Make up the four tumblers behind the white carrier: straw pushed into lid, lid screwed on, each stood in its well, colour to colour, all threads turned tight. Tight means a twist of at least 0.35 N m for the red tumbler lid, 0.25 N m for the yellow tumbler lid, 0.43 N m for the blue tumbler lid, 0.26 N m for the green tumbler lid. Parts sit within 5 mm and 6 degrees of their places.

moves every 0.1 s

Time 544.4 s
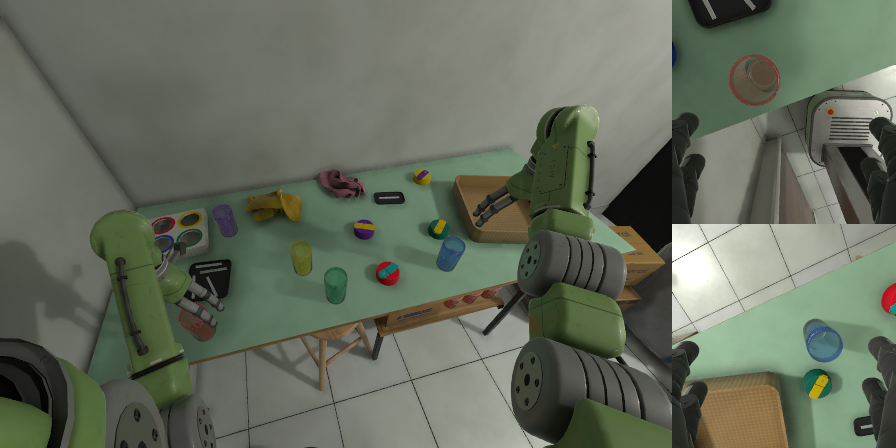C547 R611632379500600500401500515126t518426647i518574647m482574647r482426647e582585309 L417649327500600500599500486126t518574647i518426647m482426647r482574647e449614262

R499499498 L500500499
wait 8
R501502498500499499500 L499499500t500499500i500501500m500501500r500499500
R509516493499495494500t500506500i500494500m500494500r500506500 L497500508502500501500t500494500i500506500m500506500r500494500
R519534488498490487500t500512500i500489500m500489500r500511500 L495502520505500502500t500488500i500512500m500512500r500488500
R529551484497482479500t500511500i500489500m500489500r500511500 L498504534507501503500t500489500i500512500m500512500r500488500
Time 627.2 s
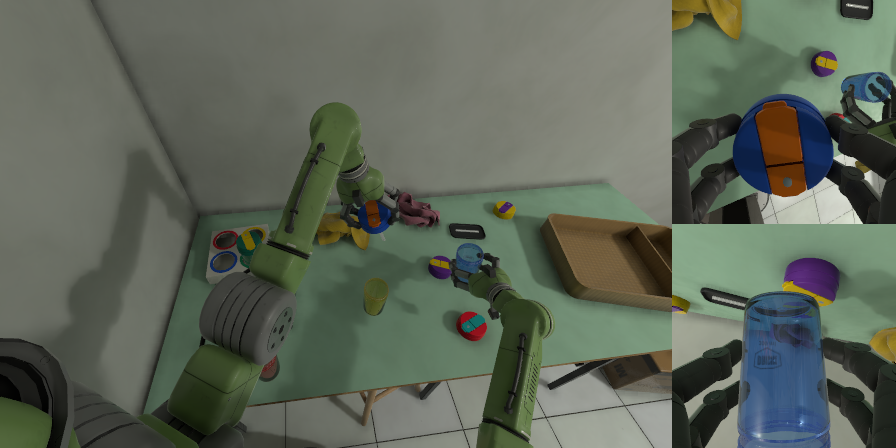C547 R591668371496549587404521483054t519465646i518534646m482535646r482463646e558642248 L523617368535593514593467486061t519537646i518460646m482463646r482536646e473590295

R434488511501487494500 Li503554476m503551477r503450478
R434488508501486494500 Li503554476m503551477r503450478
R434487505502486494500 Li503554476m503551477r503450478
R434489501502487495500 Li503554476m503551477r503450478
R438487497502488495500 Li503554476m503551477r503450478
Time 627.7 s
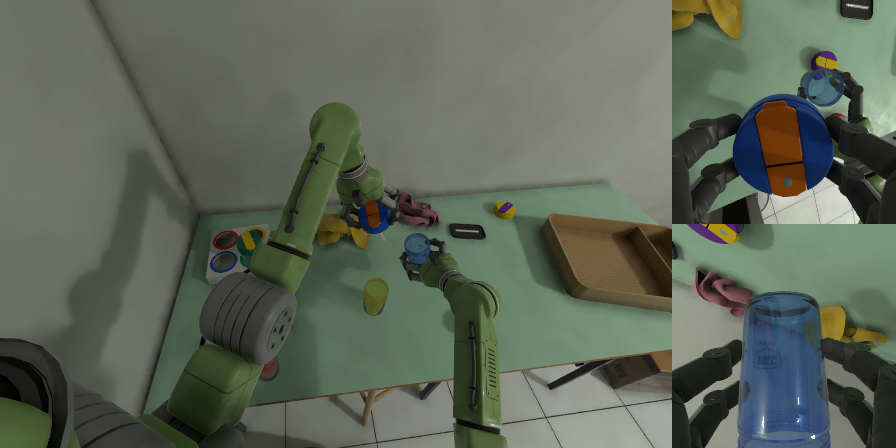C547 R556662375481549585413532462054t519465646i518534646m482535646r482463646e554642247 L523617368535593514593467486061t519537646i518460646m482463646r482536646e473590295

R445484495502489496500 Li503554476m503551477r503450478
R461484495502492497500 Li503554476m503551477r503450478
R477487496501495499500 Li503554476m503551477r503450478
R490493497 Li503554476m503551477r503450478
R497497499 Li503554476m503551477r503450478
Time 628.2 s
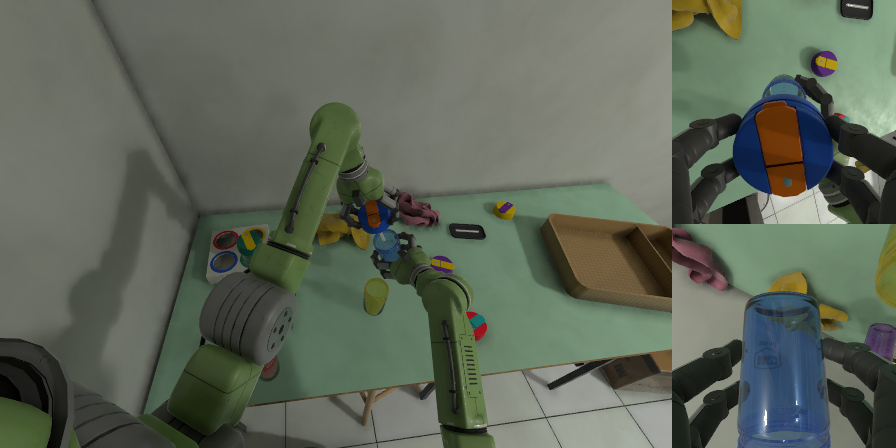C547 R538656374474548583420537453054t519465646i518534646m482535646r482463646e552641246 L523617368535593514593467486061t519537646i518460646m482463646r482536646e473590295

Li503554476m503551477r504450478
R500499499 Li503554476m504551477r504450478
Li503554476m504551477r504450478
Li504554476m504551477r504450478
Li504554476m504551477r504450478
Li504554476m504551477r504450478
R501500499 Li504554476m504551477r504450478
Li504554476m504551477r504450478
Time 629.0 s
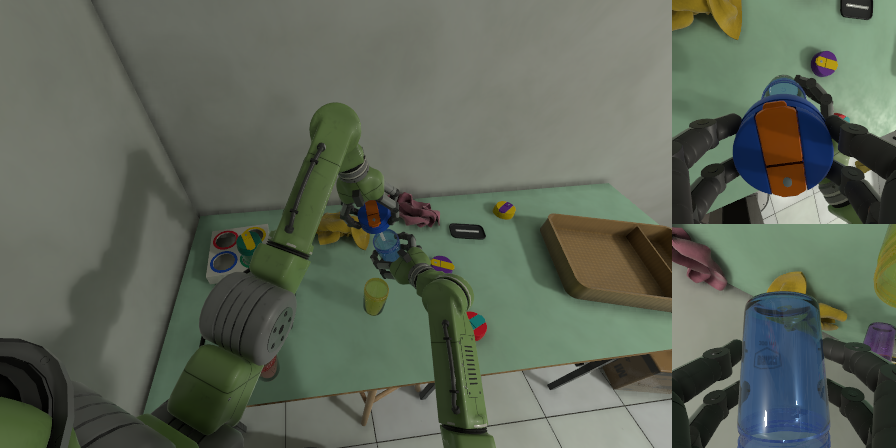C547 R538656374473548583420537453054t519465646i518534646m482535646r482463646e552641246 L523617368535593514593467486061t519537646i518460646m482463646r482536646e473590295

Li504554476m504551477r504450478
Li504554476m504551477r504450478
R497495499 L502503498501495501500i504554476m504551478r504450479
R494488497e499495500 L505509497502486502500i504554476m504551478r504450479e506517494
R492482496e499494501 L509516496504484503500i504554475m504551477r504450478
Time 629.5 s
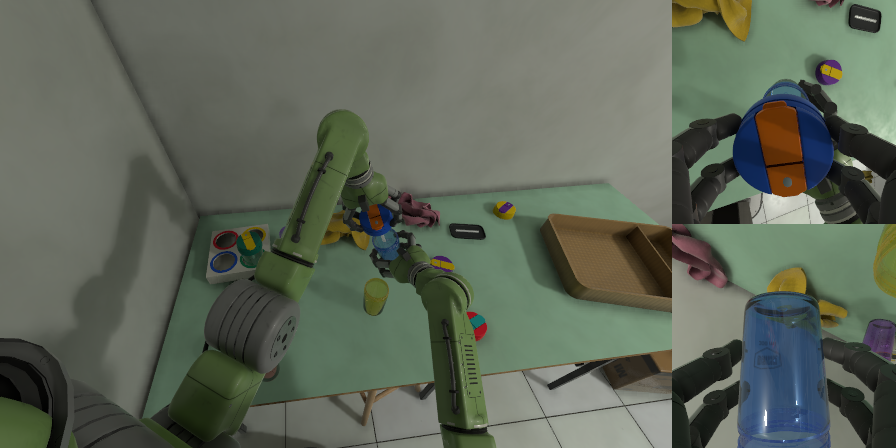C547 R537653373473548583420537453054t519465646i518534646m482535646r482463646e552640245 L525620368531593519595469497061t519537646i518460646m482463646r482536646e474593293

R491481495e499495501 L511521496507489504500i504554476m504551477r504450478
R493485496 L511522497507495503500i504554476m504551477r504450478
R496492498 L508518499505498502500t498463487i504554476m504551477r504450478
L505513501i504554476m504551477r504450478e502505498
R499499500 L503508501i504554476m504551477r504450478e501501500
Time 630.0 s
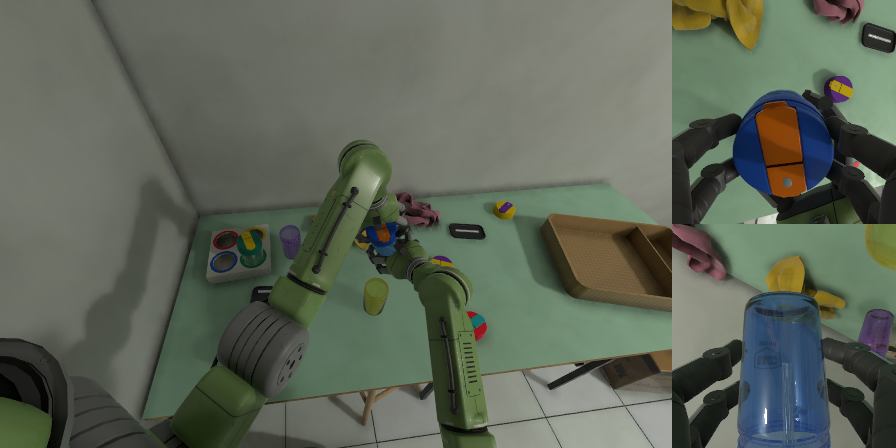C547 R535648373473548583420537453054t519465646i518534646m482535646r482463646e552639246 L529628368526592529596473502061t518537646i518460646m482463646r482536646e477602289

L501505500i504554476m504551477r504450478
L500503500i504554476m504551477r504450478
R500499498501500499500 L499501501i504554476m504551477r504450478
L498500502i504554476m504551477r504450478
R499499499500500500500 L497499502i504554476m504551477r504450478
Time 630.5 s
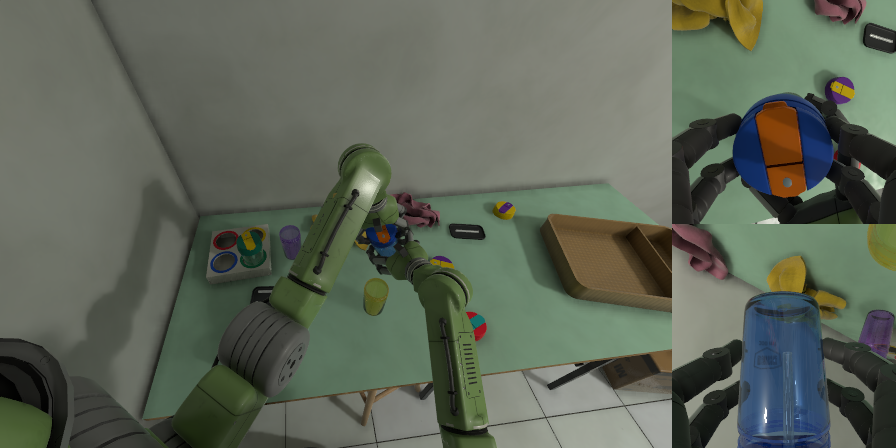C547 R535648372474548584420538453054t519465646i518534646m482535646r482463646e552639245 L529631369526592529596473502061t518537646i518460646m482463646r482536646e477602289

L497499503i504554476m504551477r504450478
L498501503498501499500i504554476m504551477r504450478
L498502503495502497500i504554476m504551477r504450478
L498502502493503496500i504554476m504551478r504450479
L499503502492504495500i504554476m504551478r504450479
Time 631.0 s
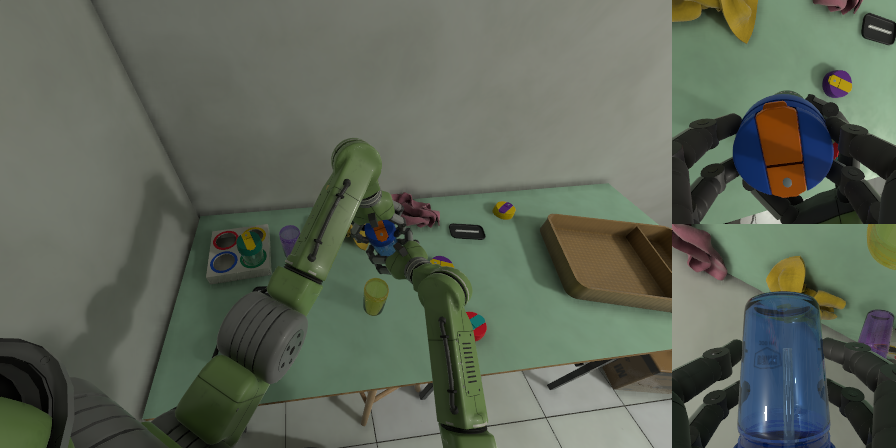C547 R535649373474548583420537453054t519465646i518534646m482535646r482463646e552639246 L529632371530593521595469501061t518537646i518460646m482463646r482536646e476600293

L500503501493503496500i504554476m504551477r504450478
L501504500496502497500i504554476m504551477r504450478
L501504500498501498500i504554476m504551477r504450478
L502505499i504554476m504551478r504450479
L502504499i504554476m504551478r504450479
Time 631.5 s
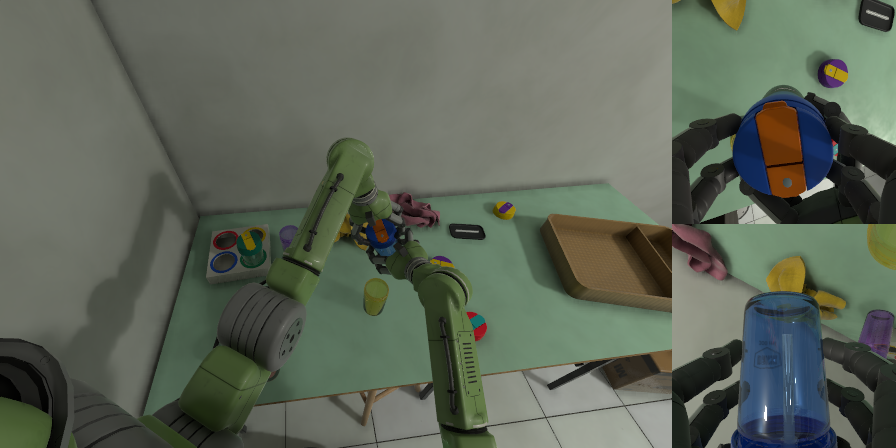C547 R535648372474548583420537453054t519465646i518534646m482535646r482463646e552639245 L530634371535593514594465500061t518537646i518460646m482463646r482536646e476599296

L502503499i504554476m504551478r504450479
L501502499i504554476m504551478r504450479
L501502499i504554476m504551478r504450479
Li504554476m504551478r504450479
Li504554476m504551478r504450479
Li504554476m504551478r504450479
L501502499501503500500i504554476m504551478r504450479
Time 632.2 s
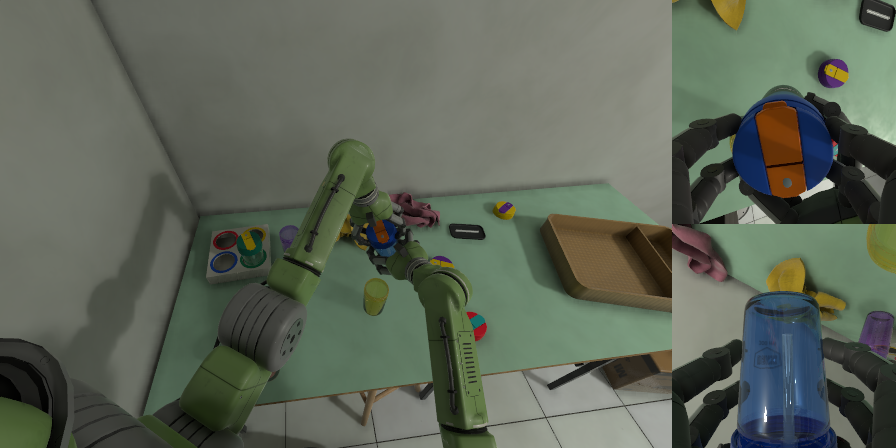C547 R535649372474549583420537453054t519464646i518534646m482535646r482463646e552639245 L530634371535593514594465500061t518537646i518460646m482462646r482536646e476599296

R499497499500498500500 L500502499503508501500i504554476m504551478r504450479
R499496499500497499500 L500502499506515502500i504554476m504551478r504451479
R499496499500496499500 L500502499509523503500i504554476m504551478r504450479
R499496499499495499500 L500502498512530505500i504554476m504551478r504450479
R499496499498493499500 L500502498514537506500i504554476m504551478r504450479
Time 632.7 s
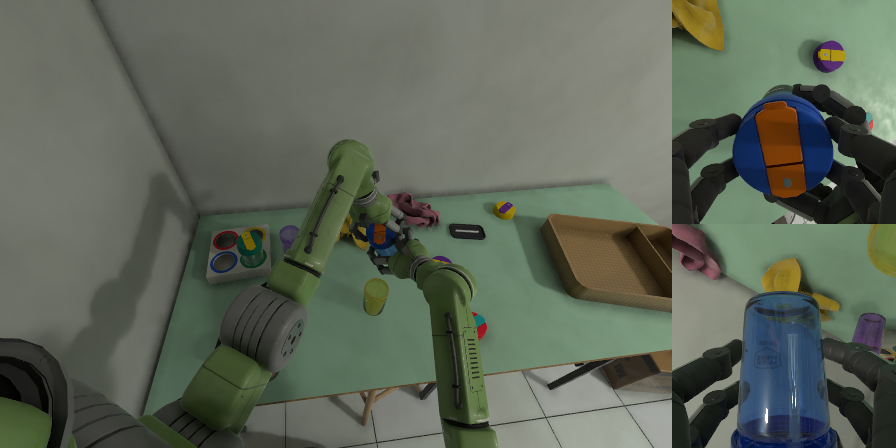C547 R535649373469551581423537448054t519465646i518534646m482535646r482463646e552638247 L530635371535593514588473460061t518537646i518460646m482463646r482536646e476601296

R500496499498492499500 L500502499516542507500i504554476m504551478r504450479
R500496499498492499500 L500502499517546507500i504554476m504551478r504450479
R500496499497492499500e501498506 L500502499518548507500i504554476m504551478r504450479e502511505
R499496499497492499500e503496513 L500502499518549508500i504554476m504551478r504450479
R499496499497491498500e503495514 L500502500518549508500i504554476m504551478r504450479
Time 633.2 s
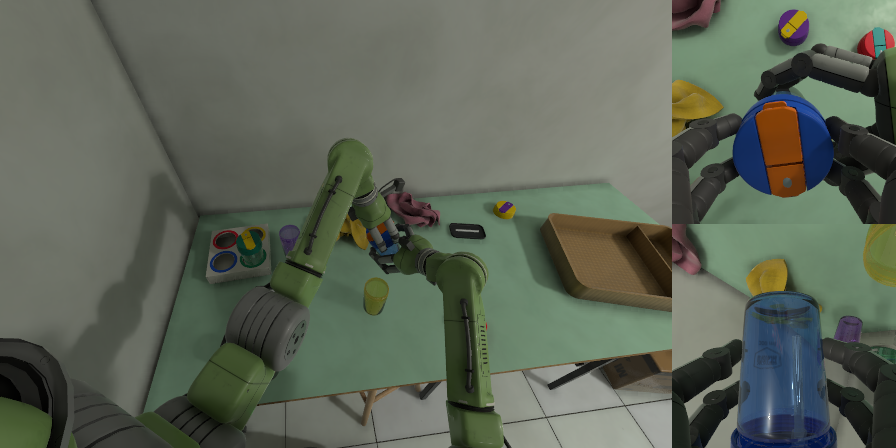C547 R535648372461555574431535437054t519465646i518534646m482535646r482463646e553636252 L529634371535593514537500407061t518537646i518460646m482463646r482536646e476605297

R500496499497491498500e504496515 L500501500518549508500i504554476m504551478r504450479e502504504
R500496499497491499500 L500501500518549507500i504554476m504551478r504450479
R500496499498492499500 L500501500519549507500i504554476m504551478r504450479
R499496499498492498500 L500501500519548507500i504554476m504551478r504450479
R499497499497491498500 L500501500519548508500i504554476m504551478r504450479
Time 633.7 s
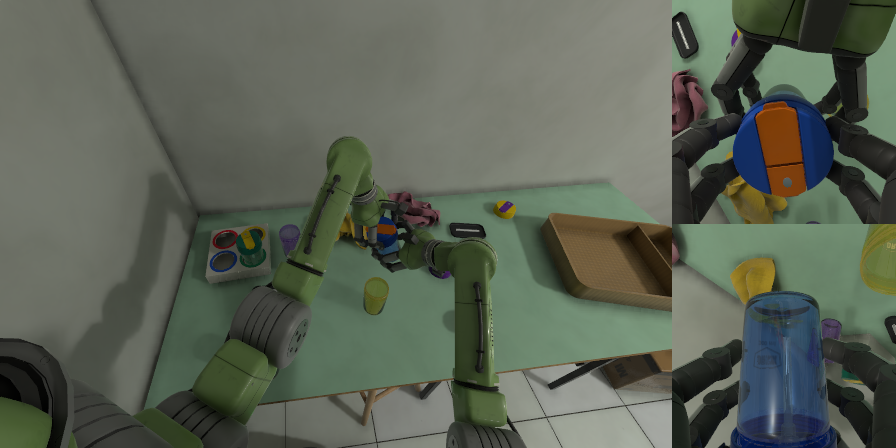C547 R535648373451560564443533425054t519464646i518534646m482535646r482463646e555634259 L529634371535593514446532422061t518537646i518461646m482463646r482537646e477607299

R499497499497491499500 L500500500518548508500i504553476m504551478r504450479
R500497499497491499500i501448474m501447473r501554475 L500500500518549507500i504553476m504551477r504450478
R500497499497491499500 L500500500519549507500i504553476m504551477r504450478
R500497499497492499500 L500500499519549507500i504553476m504551477r504450478
R500497499497492498500 L500499499519548508500i504554476m504551477r504450478
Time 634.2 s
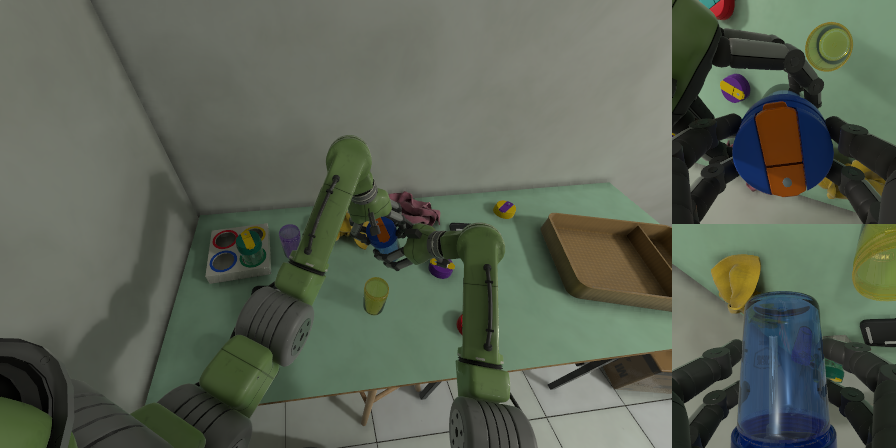C547 R535647373444564552455529416054t519464646i518534646m482535646r482463646e557630266 L529634371535593514406535504061t518537646i518460646m482463646r482536646e478610300

R500497499497491498500 L500499499519548508500i504554476m504551477r504450478
R500498499497491499500 L501499499518549508500i504554476m504551477r504450478
R500499499497492499500 L501500499518549508500i504554476m504551477r504450478
R500498499497492499500 L501500499519548507500i504554476m504551477r504450478
R500498499497492498500 L500500499519548507500i504554476m504551477r504450478
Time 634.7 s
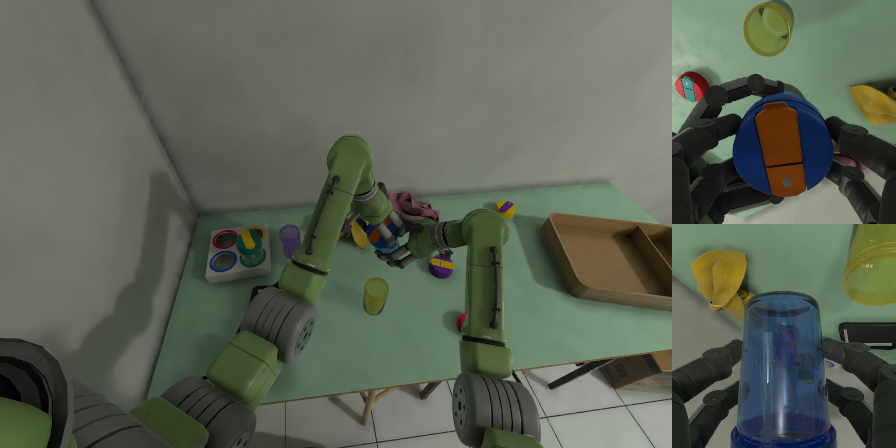C547 R535647373439568541467526409054t519464646i518534646m482535646r482463646e559626273 L530633371535593514436513576061t518537646i518460646m482463646r482536646e479613302

R499498499498491498500 L500499498519549507500i504554476m504551477r504450478
R499498499497491499500 L500499498519549508500i504554476m504551477r504451478
R500499499497492499500 L500500498519548508500i504554476m504551477r504450478
R500499499497492498500i501448474m501447473r501554475 L500500499518548507500i504554476m504551477r504451478
R500499499497493499500i501448474m501447473r501553475 L500500498516543506500i504554476m504551477r504450478
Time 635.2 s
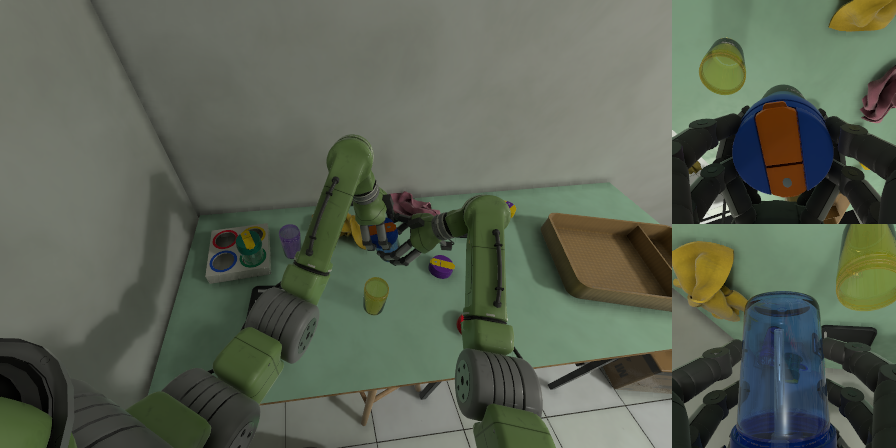C547 R535647373435571527483521404054t519464646i518534646m482535646r482463646e561621281 L530633371535593513525477594061t518537646i518460646m482462646r482536646e479615303

R499498499498494499500i501448474m501448473r501554475 L500499498513533505500i504554476m504551478r504451479
R499499499499496499500i501448474m501447473r501553476 L500499498509523504500i504554476m504551478r504450479
R499499498499497499500i501448474m501447473r501553476 L500499498507516502500i504554476m504551478r504450479
R499499498499497499500 L499500498505512501500i504554476m504551477r504450478
R499499498499497500500i501448474m501447473r501553476 L499499499504509501500i504554476m504551478r504450479
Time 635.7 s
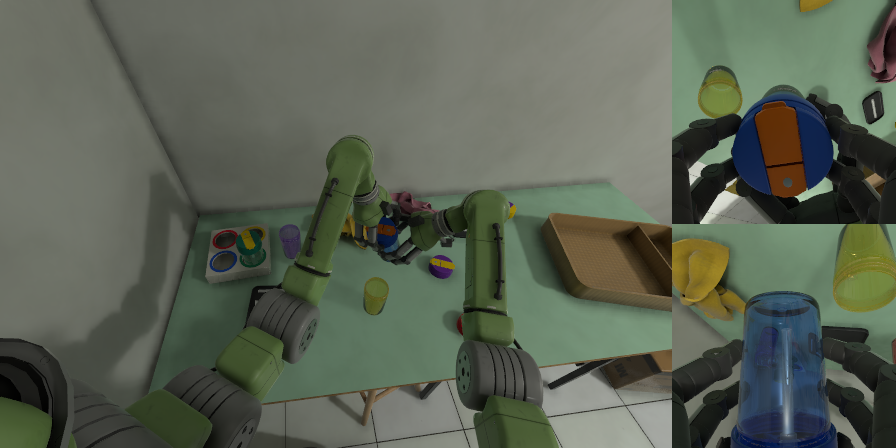C547 R535647373435572524486520403054t519465646i518534646m482535646r482463646e561619283 L530633371535593514554468578061t519537646i518460646m482463646r482536646e480617303

R499499499499497500500i501448474m501447473r501553476 L499499499503507501500i504554476m504551478r504450479
Ri501448474m501447473r501553476 L500500499503506501500i504554476m504551478r504451479
R499499498499497499500i501447474m501447474r501553476 L500500499503506501500i504554476m504551477r504450478
R499499498i501448474m501447473r501553476 L499499498503506501500i504554476m504551478r504450479
Ri501448474m501447473r501553476 L499499498502505501500i504554476m504551478r504450479
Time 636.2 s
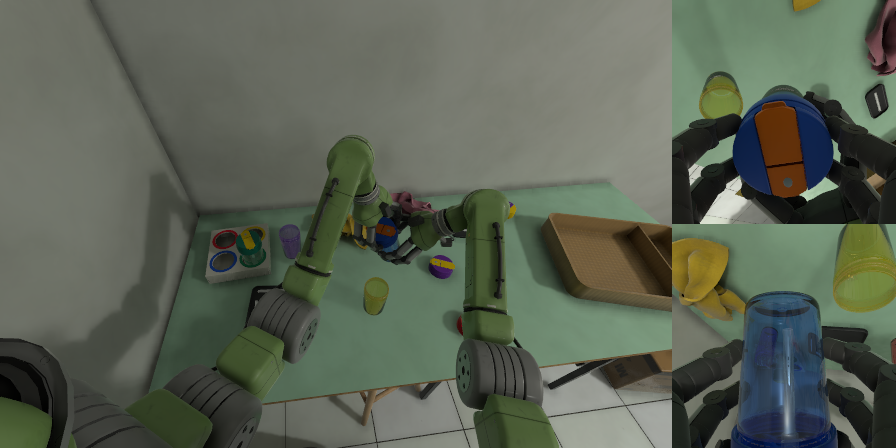C547 R535647373435572524486520403054t519465646i518534646m482535646r482463646e561619284 L530633371534593514560467573061t519537646i518460646m482463646r482536646e480617303

R499499498499497500500i501447473m501447473r501553476 Li504554476m504551478r504450479
Ri501447473m501447473r501553476 Li504554476m504551478r504450479
R499499499500500500500i501447473m501447473r501553476 L499499499500500500500i504554476m504551478r504450479
Ri501447473m501447473r501553476 Li504554476m504551478r504450479
Ri501447473m501447473r501553476 Li504554476m504551478r504450479
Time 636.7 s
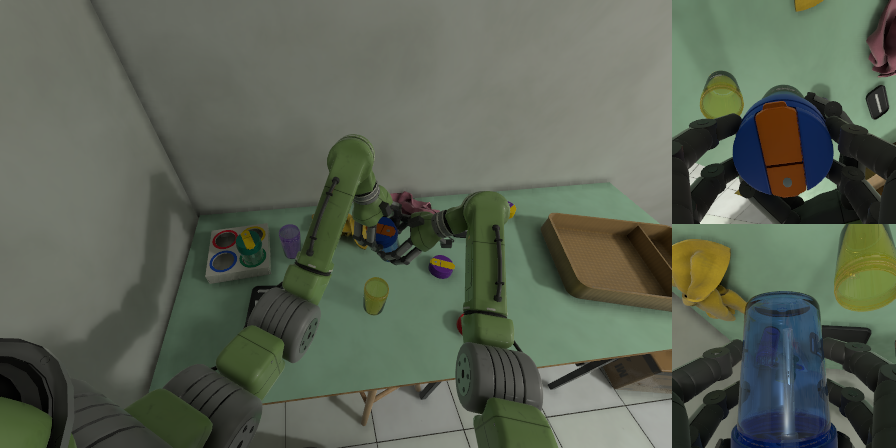C547 R535647373435572526484520403054t519465646i518534646m482535646r482463646e561620283 L530633371534593514559468574061t518537646i518460646m482463646r482536646e480616304

Ri501447473m501447473r501553476 Li504554476m504551478r504450479
R500499499499498499500i501447473m501447473r502553476 Li504554476m504551478r504450479
Rt499532490i502451480m502451480r502551479 Li504554476m504551478r504450479
R499499499500499500500t499523495i502463489m502463489r502536491 L499499499501502500500i504554476m504551478r504450479
Rt499503503i501487502m501487502r501512503 L499499498i504554476m504551478r504450479
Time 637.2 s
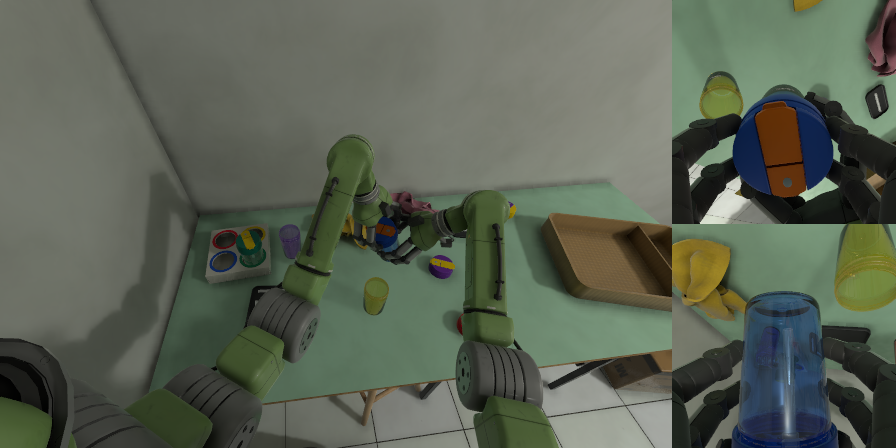C547 R535647373435572525485520403054t519465646i518535647m482536646r482464646e561620283 L530633371534593514559467574061t518537646i518460646m482463646r482536646e480616303

Rt500477505i500520504m500519505r500479505 Li504554476m504551478r504450479
Rt500464500i500533500m500532500r500466500 Li504554476m504551477r504450478
Rt500468498i500537497m500536497r500469498 Li504554476m504551477r504450478
Rr500479495 Lt499463488i504554476m504551478r504450479
Rt500494498i500511497 Li504554476m504551478r504450479
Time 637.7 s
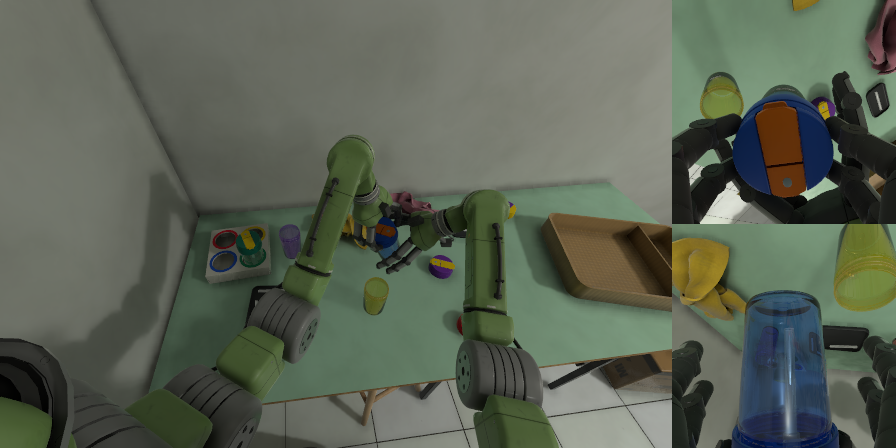C547 R535647373435572524486520403126t518428648i518572648m482572647r482429648e561619284 L530633371534593514560467573061t518537646i518460646m482463646r482536646e480617303

Rt500496499 L499499499i504554476m504551478r504450479
Li504554476m504551477r504450478
Rt500498499r500499500 Li504554476m504551477r504450478
R501498498t500505500i500497500m500497500r500504500 Li504554476m504551477r504450478
R506493496t500511500i500491500m500492500r500510500 Li504554476m504551477r504450478
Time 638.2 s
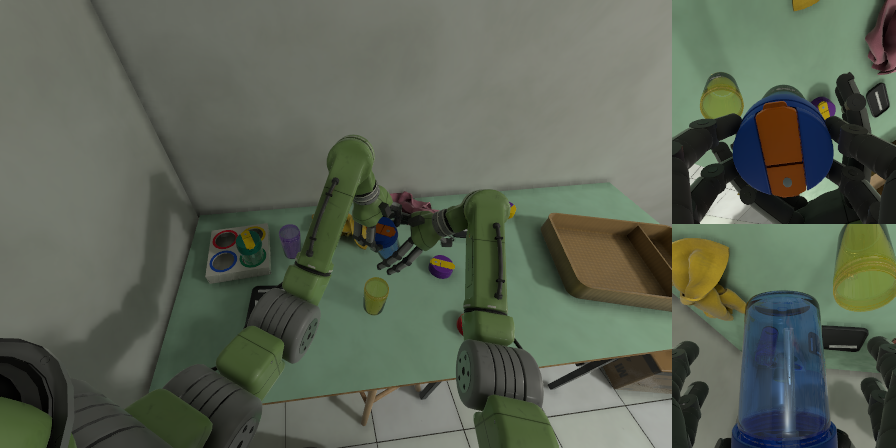C547 R536646372435572524486520403126t518428647i518572647m482571647r482429647e561619284 L530633371534593514560467573061t518537646i518460646m482463646r482536646e480617303

R512487494500500499500t500512500i500489500m500489500r500512500 Li504554476m504551477r504450478
R521479491500500498500t500510500i500490500m500490500r500511500 Li504554476m504551477r504450478
R531475487499501496500t500507500i500490499m500490499r500511500 L498499500499498500500i504554476m504551477r504450478
R540482483496503489500t500506500i500490499m500490499r500512500 L492499503497493500500i504554476m504551477r504450478
R545494480494505481500t500505500i500489500m500490500r500511500 L483498509495485499500i504554476m504551477r504450478
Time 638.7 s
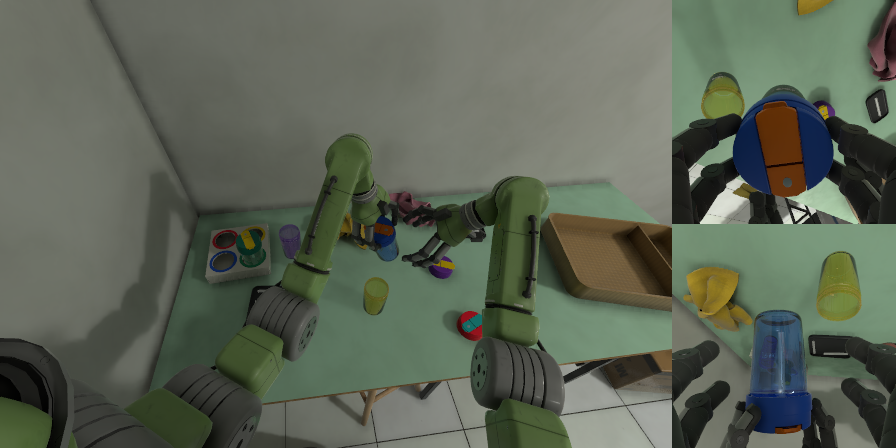C547 R549638368441577524485519403098t518442647i518556647m482556647r482446647e565615282 L529634372534593513557469576061t518537646i518460646m482463646r482536646e479616304

R548507478493507473500t500506500i500488500m500489500r500512498 L469498517490473499500i504554476m504551477r504450478
R549516475492509468500t500507499i500488495m500488496r500512493 L457499523486464499500i504554476m504551477r504450478
R545520474493509467500t500508499i500488491m500489492r500512488 L449499525485457499500i504554476m504551477r504450478
R539519475494508470500t500508499i500488485m500488486r500512486 L446499524485454499500i504554476m504551478r504450479
R529514479496507477500t500509495i500488488m500488487r500511490 L444498522486453499500i504554476m504551478r504450479
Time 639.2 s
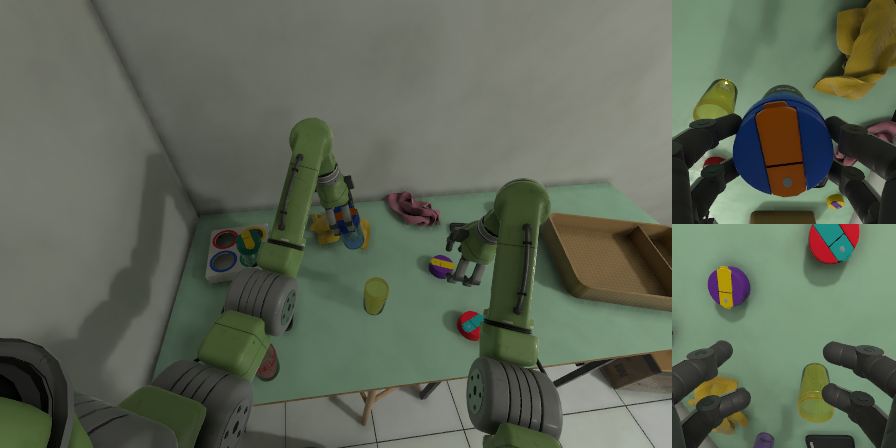C547 R575646355490598519480517403067t518453646i518536638m482537639r482466635e563617276 L507634383527596511497490599061t518537646i518460646m482463646r482536646e471609310

R518509486497505485500t500509493i500489493m500489492r500511495 L443498520486453500500i504554476m504551477r504450478
R509505492498502492500t500509489i500489498m500489497r500510499 L442498517487452500500i504554476m504551477r504450478
Rt500512488i500489499m500490499r500512499 L441499515488452501500i504554476m504551477r504450478
Rt500510492i500488500m500487500r500510500 L440499513488451501500i504554476m504551478r504450479e477485511
Rt500509496i500495500m500495500r500505500 L440499510489451502500i504553476m504551478r504450479
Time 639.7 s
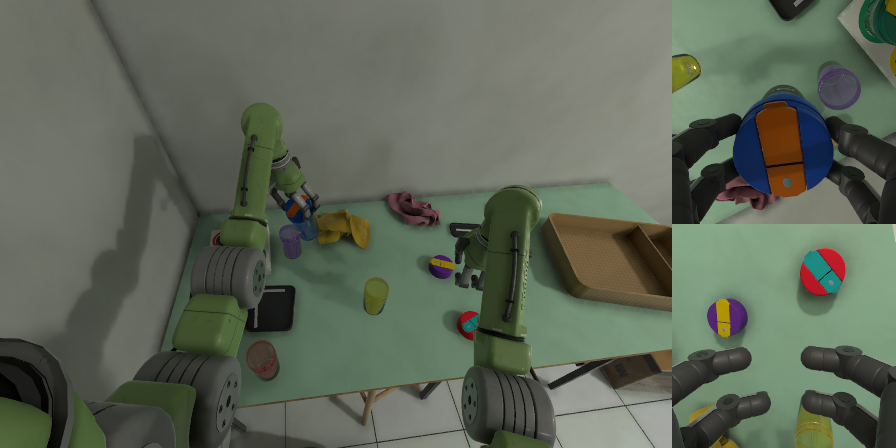C547 R580648352504599517478517404031t518471631i518518631m482519631r482483631e561620274 L474634393518598507416512554061t518537646i518460646m482463646r482536646e459599316

Rt500508499i500495500m500495500r500504500 L440498506490451502500i504554476m504551477r504450478
Rt500509500m500497500r500502500 L440498503491451502500i504554476m504551477r504450478
Rt500506500i500499500m500499500r500501500 L439498501492451503500i504554476m504551477r504450478
Rt500505497i500489495m500489495r500510495 L439499499493451503500i504553476m504551478r504450479
R500499499t500502500i500499500m500499500r500501500 L439499496494451503500i504553476m504551478r504450479
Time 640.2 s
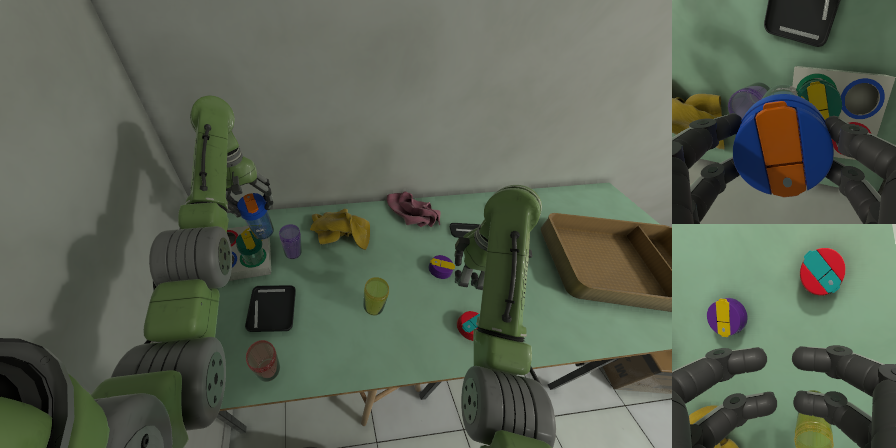C547 R580648352504599516479517404013t518482629i518511629m482512629r482489629e561620274 L441634395509599504406510467061t518537646i518460646m482463646r482536646e446591318

Rt500502499i500498499m500497499r500502499 L440499493495451504500i504554476m504551477r504450478e476490502
Rt500508497i500492496m500491495r500508496 L440499490495451504500i504554476m504551477r504450478e477493502
Rt500503500i500503501m500502501r500497501 L444503489496454504500i504554476m504551477r504450478e478495501
L454513489498462504500i504553476m504551478r504450479e482502499
L467526490499471503500i504554476m504551478r504450479e488511497
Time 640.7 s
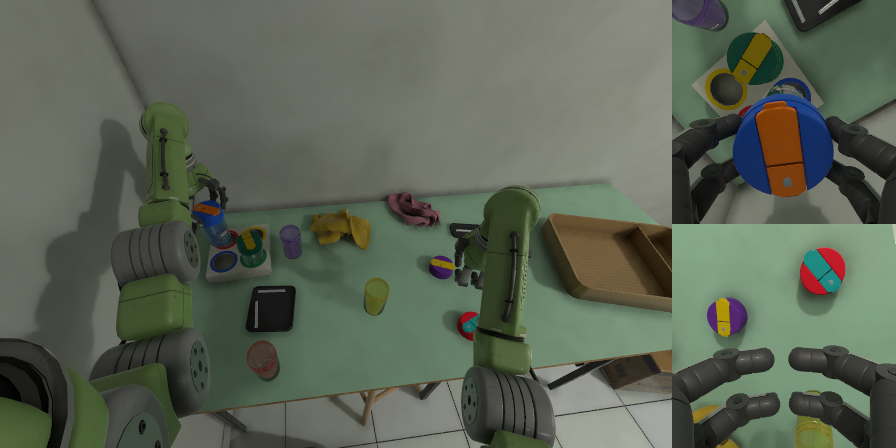C547 R580649352504599516479517404011t518486630i518512630m482512630r482488629e561620274 L413638391502600500458501409061t518537646i518460646m482463646r482536646e435588318

Rt500499501 L482539493499484502500i504554476m504551478r504450479
L493545496500493502500i504554476m504551477r504450478
L500538498i504554476m504551477r504450478
L502525499i504554476m504551478r504450479
L502510499i504553476m504551478r504450479
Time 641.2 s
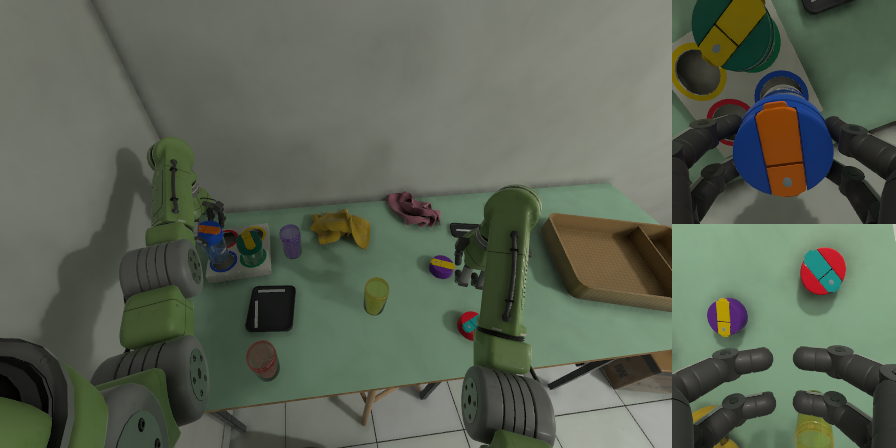C547 R580648352504599516479517404013t518485630i518514630m482514631r482486630e561620273 L410655390500600500468500405061t518537646i518460646m482463646r482536646e433597316

L501503498i504554476m504551478r504450479
Li504554476m504551477r504450478
Li504554476m504551477r504450478
Li504553476m504551478r504450479
Li504553476m504551478r504450479
R501500499 L502498499i504554476m504551478r504450479
L503498499i504554476m504551477r504450478
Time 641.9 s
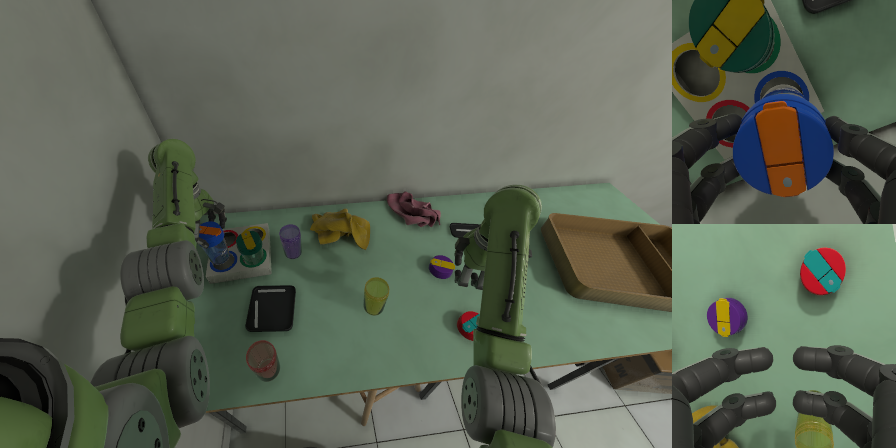C547 R580648352504599516479517404013t518485630i518514630m482514631r482486630e561620274 L410656390500600500468500405061t518537646i518460646m482463646r482536646e433598316

R501500499 Li504554476m504551477r504450478
Li504554476m504551478r504450479
L501498498i504553476m504551478r504450479
Li504553476m504551478r504450479
L501501498i504554476m504551478r504450479
L500504499i504554476m504551477r504450478
L500510499i504554476m504551478r504450479
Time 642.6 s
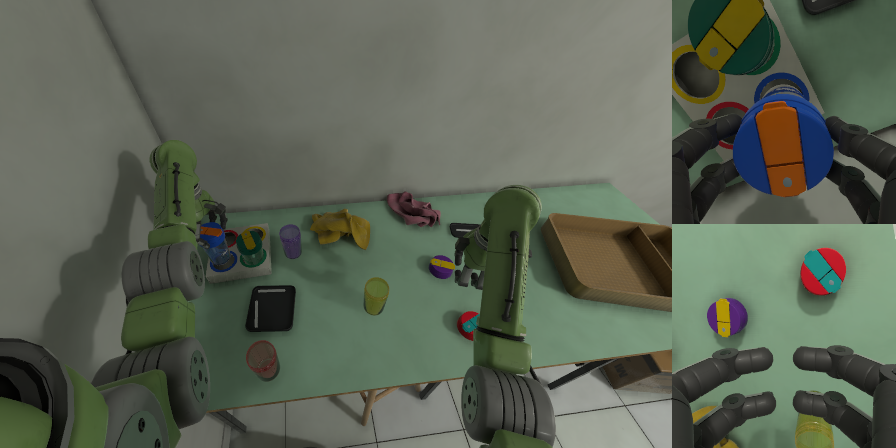C547 R580649352504599516479517404013t518485630i518514630m482514631r482486630e561620274 L410657390500600500467500405061t518537646i518460646m482463646r482536646e433599316

L500515499500500499500i504553476m504551478r504450479
L501521498i504554476m504551478r504450479
L500522499500501500500i504554476m504551478r504450479
L501521499i504554476m504551478r504450479
L501517499i504554476m504551478r504450479
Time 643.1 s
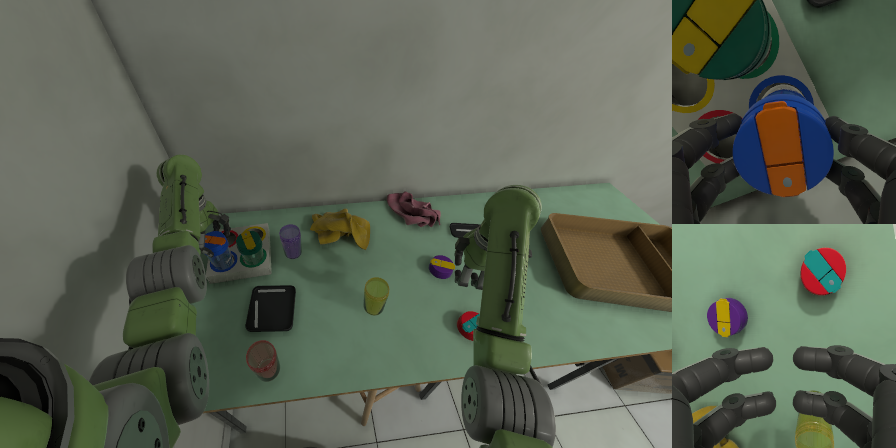C547 R580649352504599516479517404013t518485630i518514630m482514631r482486630e561620274 L410668390501600499467500406061t518537646i518460646m482463646r482536646e433602316

L501511498i504553476m504551478r504450479
L501506498i504554476m504551478r504450479
Li504554476m504551478r504450479
Li504554476m504551478r504450479
Li504553476m504551478r504450479
Li504553476m504551478r504450479
Lt500465488i503552478m503549479r503452480
